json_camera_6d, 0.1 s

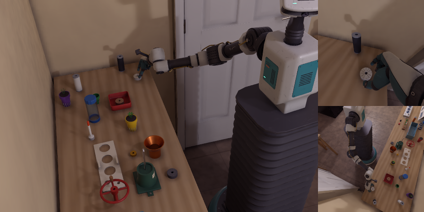R -114 -195 2134, -41 74 54, -13 -63 77, 38, tips 15 11 124, 15 83 126, 6 44 74, -10 40 66, -21 39 60. Base. Camera 2097, -5 -76 -64
{"arm": {"position": [-0.114, -0.195, 2.134], "rotation": [-0.903, -0.247, -0.353, -0.127, -0.630, 0.766], "gripper": 0.038, "thumb": [0.015, 0.011, 0.124], "index": [0.015, 0.083, 0.126], "middle": [0.006, 0.044, 0.074], "ring": [-0.010, 0.040, 0.066], "little": [-0.021, 0.039, 0.060]}, "base": [0.000, 0.000, 0.000]}

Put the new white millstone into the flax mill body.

{"arm": {"position": [-0.122, -0.180, 2.144], "rotation": [-0.902, -0.248, -0.354, -0.126, -0.632, 0.765], "gripper": 0.038, "thumb": [0.015, 0.010, 0.124], "index": [0.015, 0.083, 0.126], "middle": [0.006, 0.044, 0.074], "ring": [-0.010, 0.040, 0.065], "little": [-0.021, 0.039, 0.060]}, "base": [0.000, 0.000, 0.000]}
